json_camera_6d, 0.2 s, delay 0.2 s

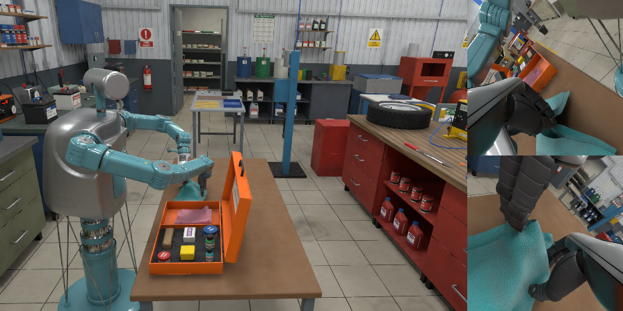R -161 184 1710, -3 94 35, -6 -35 93, 46, tips 15 16 124, 21 79 126, 4 76 125. L -252 131 1684, 10 94 33, -6 -32 94, 0, tips 16 -36 125, 20 -51 125, 4 -49 126. Base. Camera 1580, 3 -94 -34
{"right": {"position": [-0.161, 0.184, 1.710], "rotation": [-0.998, -0.007, -0.067, -0.060, -0.354, 0.933], "gripper": 0.046, "thumb": [0.015, 0.016, 0.124], "index": [0.021, 0.079, 0.126], "middle": [0.004, 0.076, 0.125]}, "left": {"position": [-0.252, 0.131, 1.684], "rotation": [-0.993, 0.114, -0.027, -0.063, -0.321, 0.945], "gripper": 0.000, "thumb": [0.016, -0.036, 0.125], "index": [0.020, -0.051, 0.125], "middle": [0.004, -0.049, 0.126]}, "base": [0.000, 0.000, 0.000]}

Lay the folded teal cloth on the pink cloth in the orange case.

{"right": {"position": [-0.161, 0.184, 1.710], "rotation": [-0.998, -0.007, -0.067, -0.060, -0.354, 0.933], "gripper": 0.033, "thumb": [0.015, 0.022, 0.124], "index": [0.021, 0.070, 0.126], "middle": [0.004, 0.068, 0.125]}, "left": {"position": [-0.252, 0.131, 1.684], "rotation": [-0.993, 0.114, -0.027, -0.063, -0.322, 0.945], "gripper": 0.000, "thumb": [0.017, -0.055, 0.118], "index": [0.020, -0.043, 0.121], "middle": [0.005, -0.040, 0.122]}, "base": [0.000, 0.000, 0.000]}
